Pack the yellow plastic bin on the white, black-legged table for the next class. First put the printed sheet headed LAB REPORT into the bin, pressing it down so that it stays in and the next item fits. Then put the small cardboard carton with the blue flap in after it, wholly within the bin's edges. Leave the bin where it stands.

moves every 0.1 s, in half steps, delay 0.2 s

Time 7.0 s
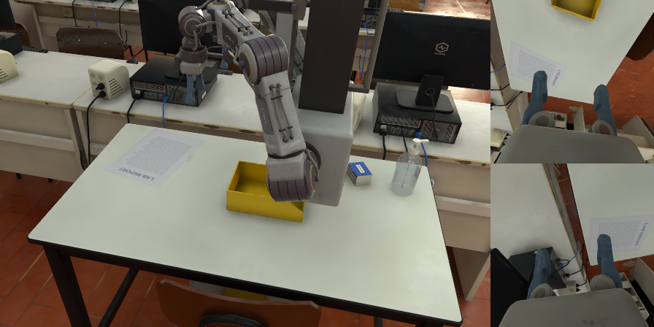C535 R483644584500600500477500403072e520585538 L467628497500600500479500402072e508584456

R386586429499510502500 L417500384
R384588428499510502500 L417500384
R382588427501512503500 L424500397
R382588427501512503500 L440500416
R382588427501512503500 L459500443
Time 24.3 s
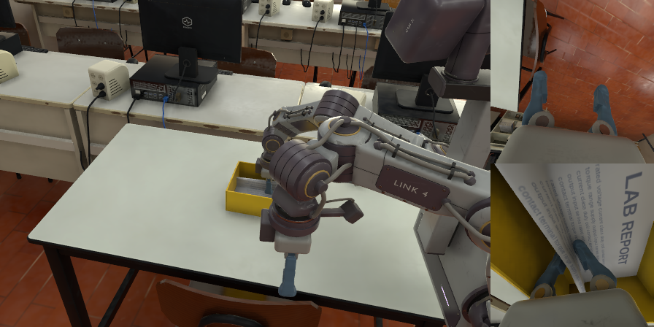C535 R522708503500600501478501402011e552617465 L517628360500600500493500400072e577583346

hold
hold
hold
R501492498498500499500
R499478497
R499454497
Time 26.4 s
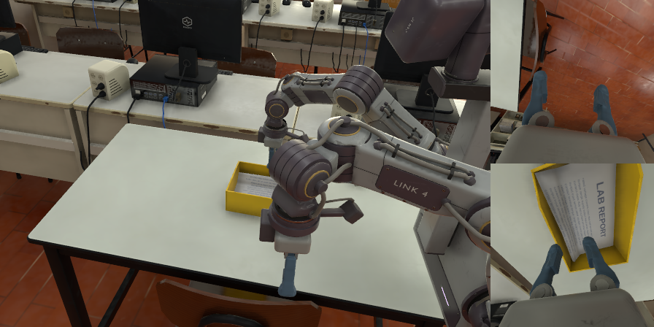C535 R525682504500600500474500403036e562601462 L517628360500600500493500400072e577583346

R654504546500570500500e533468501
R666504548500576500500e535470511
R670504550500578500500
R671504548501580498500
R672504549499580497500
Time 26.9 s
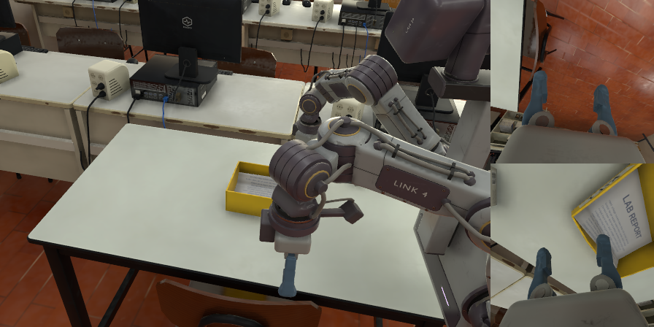C535 R554682513499600500434499425072e569595463 L517628360500600500493500400072e577583346

R671506548499578497500
R661520545499574497500
R646538540499566497500
R606558529501548498500
R565566517501530498500
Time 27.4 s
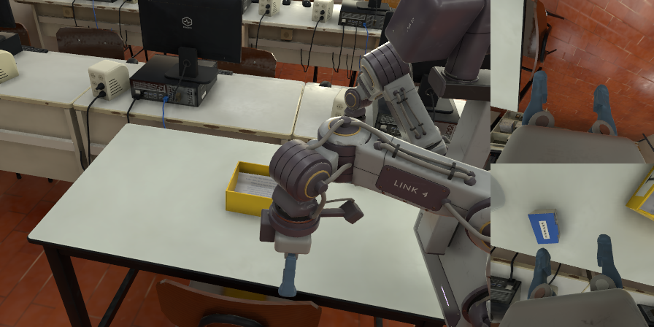C535 R586685522499600500406499467072e578592475 L517628360500600500493500400072e577583346

R532552507
hold
hold
R502504501
hold
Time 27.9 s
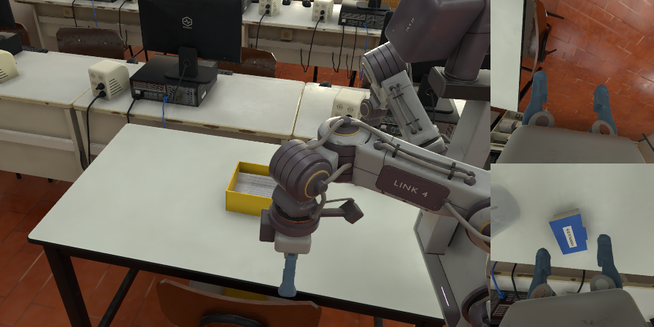C535 R594693524500600500402500480072e580596483 L517628360500600500493500400072e577583346

hold
R498516499
R497532496
R497546496
R497552496
R498552499
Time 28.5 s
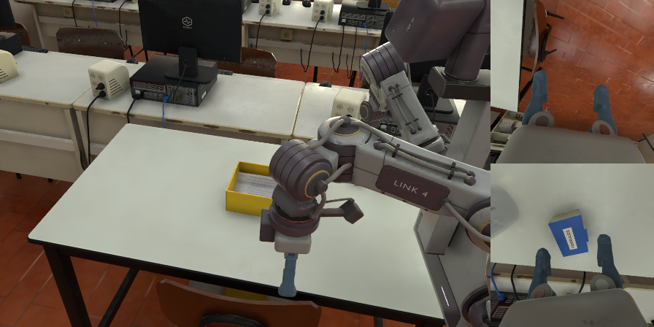C535 R594697524500600500402500480072e579598485 L517628360500600500493500400072e577583346

R498546499
R500532500
hold
hold
R500502500
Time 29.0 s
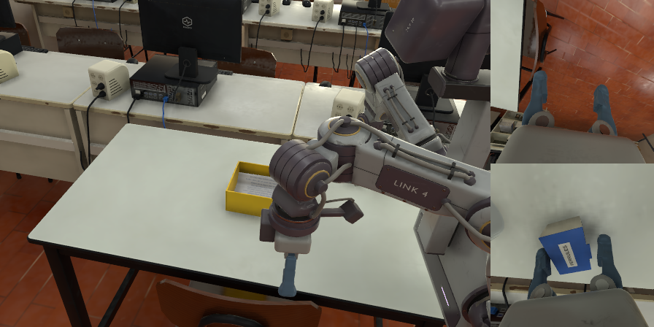C535 R594706524500600500402500480072e578603490 L517628360500600500493500400072e577583346

hold
hold
R500500500500500500468
hold
hold
hold
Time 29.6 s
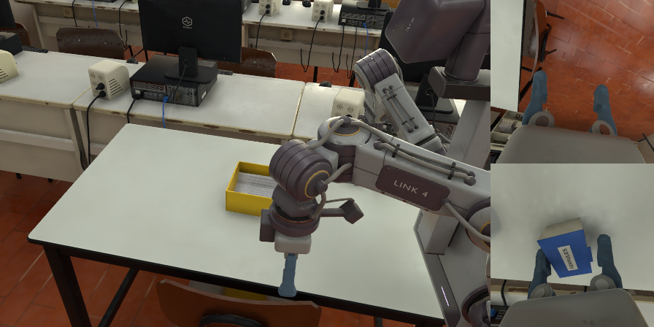C535 R594706524500600500402500480067e578603490 L517628360500600500493500400072e577583346

hold
hold
hold
hold
R500494500
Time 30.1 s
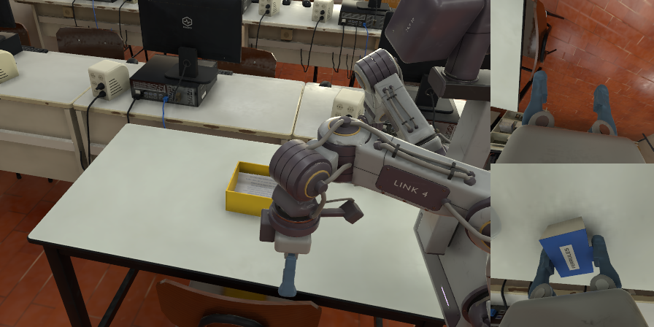C535 R594706524500600500402500480057e578603490 L517628360500600500493500400072e577583346

R500482500
R500462500
R500438500e498468463
R496418498
R488404494498502499500
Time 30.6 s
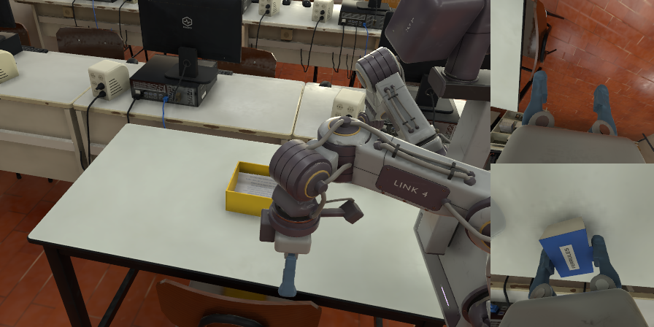C535 R594701524500600501402500480056e579600487 L517628360500600500493500400072e577583346

R474404489498504499500
R457416483498508499500
R435436474498510499500
R411456464498514499500
R393474455500518500500
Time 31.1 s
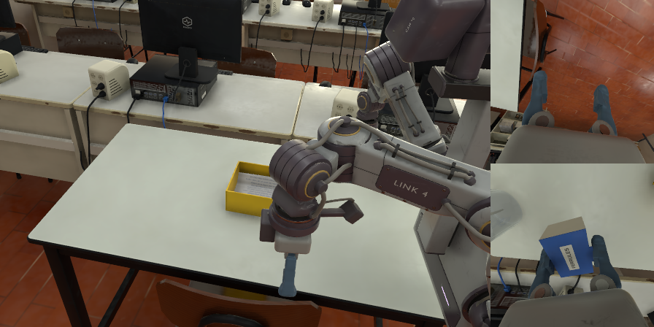C535 R588684522500600500401500483056e578591474 L517628360500600500493500400072e577583346

R379486450499520502500
R371494446499522502500
R367498444499522502500
R365500443499522502500
R365500443499522502500
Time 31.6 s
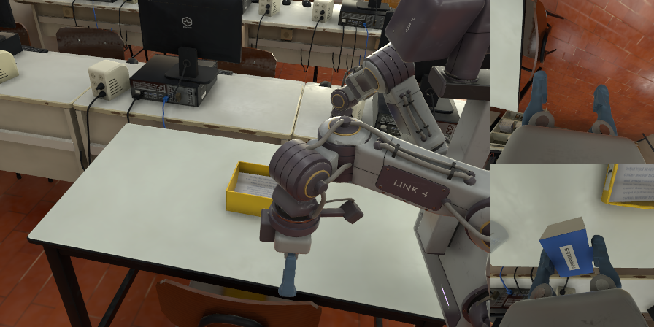C535 R565680512501600500400501497056e575590463 L517628360500600500493500400072e577583346

R365500443499522502500
R365500443499522502500
R365500443501522503500e471524492
R369500445501520503500e468528497
R380502448499518502500
